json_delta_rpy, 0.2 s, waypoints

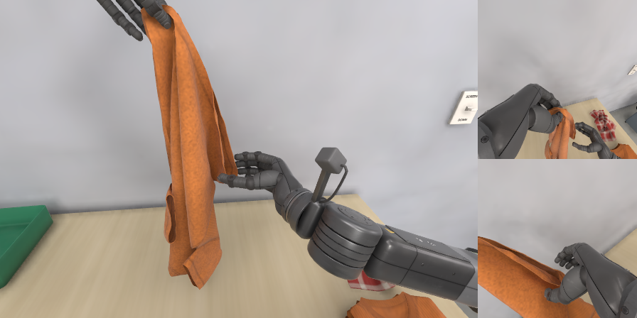R 493 -40 359, 47 88 -7, 88 -47 0, 56, tips 15 10 125, 21 81 125, 4 82 126, -13 82 122, -28 90 109. L 491 54 602, 0 -62 -79, -100 0 0, 0, tips 15 -47 121, 20 -60 126, 4 -56 124, -12 -53 121, -28 -54 109. Base. Head -6 26. Camera 112 -10 591, 87 -9 -49, -10 -99 1

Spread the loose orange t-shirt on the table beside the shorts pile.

{"right": {"position": {"x": 10.0, "y": 17.2, "z": -2.2}, "grip": 0.53, "thumb": {"thumb_x": 0.0, "thumb_y": 1.0, "thumb_z": 0.0}, "index": {"index_x": 0.0, "index_y": -1.0, "index_z": 0.0}, "middle": {"middle_x": 0.0, "middle_y": 0.0, "middle_z": -1.0}, "ring": {"ring_x": 0.0, "ring_y": -0.3, "ring_z": 0.0}, "little": {"little_x": 0.0, "little_y": -1.0, "little_z": 0.0}}, "left": {"position": {"x": 0.0, "y": 0.4, "z": 0.2}, "thumb": {"thumb_x": 3.1, "thumb_y": -19.9, "thumb_z": -10.3}, "index": {"index_x": -0.6, "index_y": 18.1, "index_z": -7.2}, "middle": {"middle_x": 0.7, "middle_y": 6.2, "middle_z": -3.0}, "ring": {"ring_x": 0.0, "ring_y": -0.3, "ring_z": 0.0}, "little": {"little_x": 0.1, "little_y": -0.4, "little_z": 0.0}}, "base": {"forward": 0.1, "left": 0.0, "turn_left": 0.0}}
